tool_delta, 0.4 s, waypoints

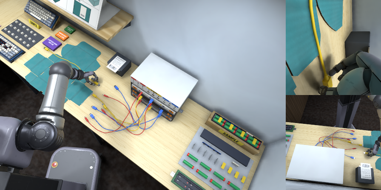R -257 1118 652, 46 83 -32, 57 0 82, 13, tips 12 21 104, 13 58 105, 5 36 62, -8 34 55. Base. Camera 1130, 5 89 45, 100 -5 0

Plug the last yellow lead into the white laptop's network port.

R501500501500500500488t501509498i501491498m500500497r500500497 B500500500
